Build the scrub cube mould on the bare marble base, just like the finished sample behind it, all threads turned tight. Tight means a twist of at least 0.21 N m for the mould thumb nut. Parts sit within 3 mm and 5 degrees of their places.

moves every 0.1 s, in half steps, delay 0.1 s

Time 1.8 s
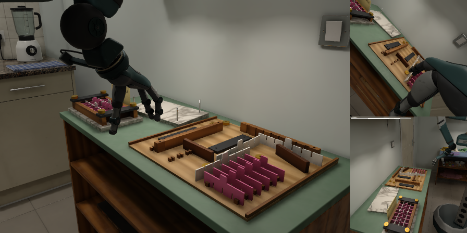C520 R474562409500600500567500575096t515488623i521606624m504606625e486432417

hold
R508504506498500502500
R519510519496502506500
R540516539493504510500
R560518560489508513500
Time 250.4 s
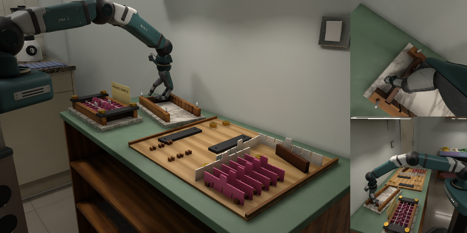C520 R475601592444579474572562532000t565537615i519542617m505540610e431503534

Rt501512495
Rt499506498
hold
Rt499501500
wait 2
R500492500
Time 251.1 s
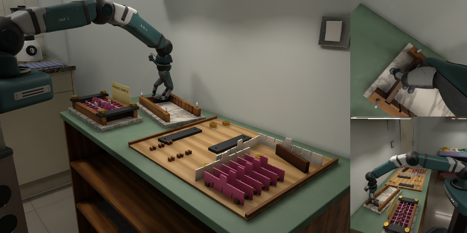C520 R475601592444579474572562532000t565549611i519542617m505540610e431503534

R500484498
R500480498
R500480498t498500501
Rt495500502
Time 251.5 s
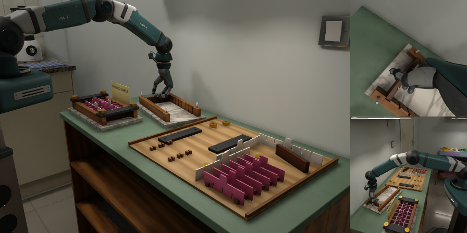C520 R475597592444579474572562532000t565549611i519542617m505540610e431501534

Rt494500502
R500500500t494501502
hold
R500496500
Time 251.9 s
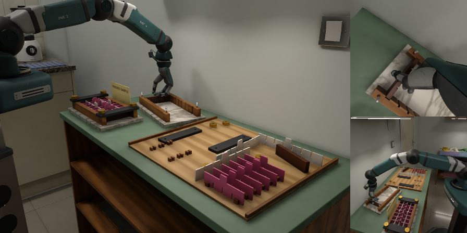C520 R475597592444579474572562532000t558550614i519542617m505540610e431500534

R500480500t499500500
R500458500
R500432500
R500412500
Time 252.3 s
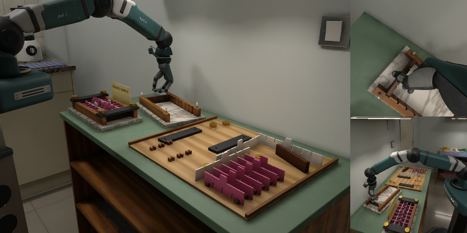C520 R475589592444579474572562532000t557550614i519542617m505540610e430495532

R500402500
R500398498
R496400494
R491404483500502500500
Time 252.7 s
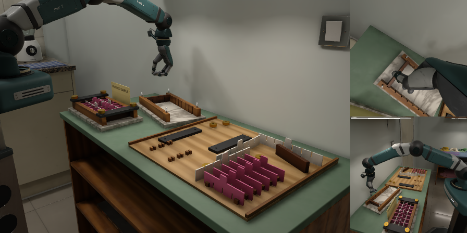C520 R475568591444579474572561532000t557550614i519542617m505540610e427484529

R471424452500504500500
R453448421500506500500
R440472400498508502500
R434490394498508502500
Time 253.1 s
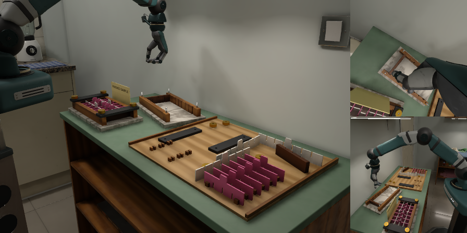C520 R466556577443579477574561529000t557550614i519542617m505540610e419464518

R433500390498508502500
R433502390500510500500
R433500388500510500500
R433500388500510502500
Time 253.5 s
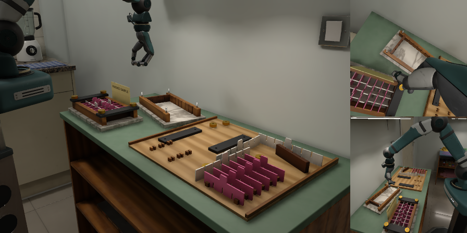C520 R452556555442579481576561524000t557550614i519542617m505540610e407449503

R433500390498508502500
R435500392498508502500
R438500400500508502500
R445500410500508502500
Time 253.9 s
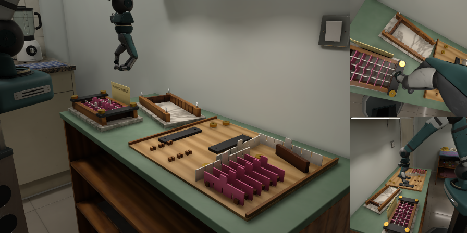C520 R438556532441579485577561519000t557550614i519542617m505540610e395440489

R458502431
R473502454500502502500
R487500479
hold
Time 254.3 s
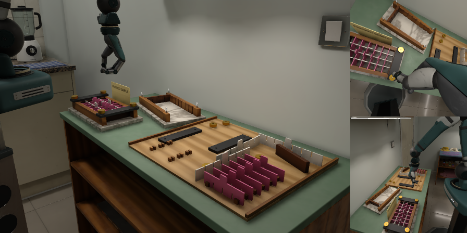C520 R432556522440579486577561517000t557550614i519542617m505540610e388437482

R500500500
hold
B500500501
R500500500500502500500 B500500511
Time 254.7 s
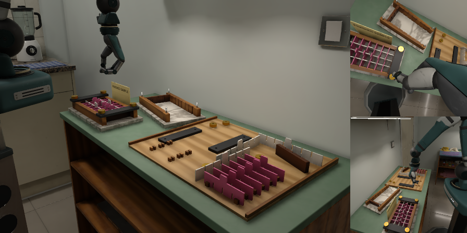C520 R432556522440579486577562517000t557550614i519542617m505540610e389438482

B500500528
R500500500500500500500 B500500546
R498500502 B500500556
B500500557
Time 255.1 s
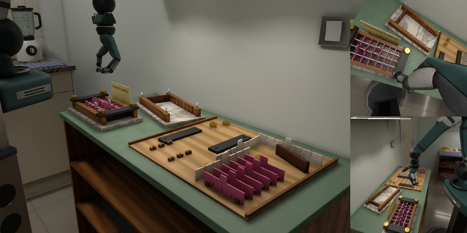C520 R424556529442579479575562525000t557550614i519542617m505540610e386438485

B500500547
B500500531
B498500512
R502500498 B491500501
